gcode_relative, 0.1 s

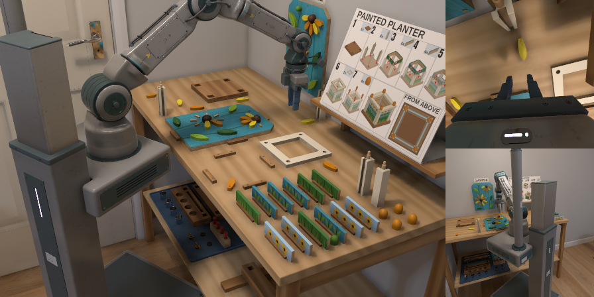R 616 -297 73, 0 0 -100, -64 -77 0, 31. Base. Camera -777 -992 739, 72 51 -48, 58 -82 -1

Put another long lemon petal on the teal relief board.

G91 G1 X6.9 Y-9.8 Z-7.1 A-0.1 B0.0 C1.6 S30.8
